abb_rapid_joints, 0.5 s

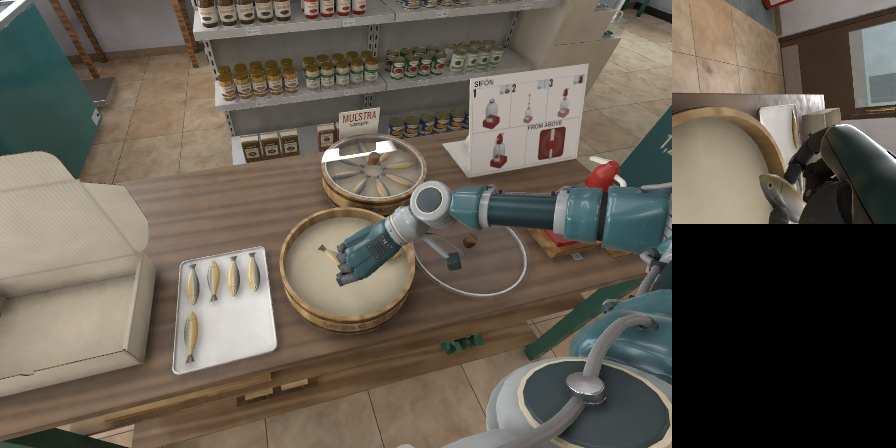R joints 48 81 -76 109 128 -39 -126, 436 -236 933, 54 20 -82, -33 94 1, 12, tips 18 28 106, 18 65 108, 7 45 63, -10 43 56, -22 42 51. Torso joints 779. Base. Camera 121 -42 1497, 58 -30 -76, -47 -88 0
MoveAbsJ [48.2,81.0,-76.2,109.4,127.6,-38.5,-125.5], vmax, fine, tool0;
g_MoveTo 12.5;
Set_thumb [17.7,27.8,106.4];
Set_index [18.1,65.2,107.8];
Set_middle [6.6,45.5,62.5];
Set_ring [-9.7,42.6,56.3];
Set_little [-21.9,41.7,51.4];
Set_torso [779.5];
Set_base [0.0,0.0,0.0];

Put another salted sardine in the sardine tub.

MoveAbsJ [45.0,77.8,-74.2,92.6,133.3,-57.9,-143.3], vmax, fine, tool0;
g_MoveTo 0.0;
Set_thumb [17.6,32.3,103.7];
Set_index [18.9,59.8,105.7];
Set_middle [6.6,45.5,62.4];
Set_ring [-9.8,42.7,56.1];
Set_little [-21.4,41.3,51.9];
Set_base [-0.2,0.0,0.0];
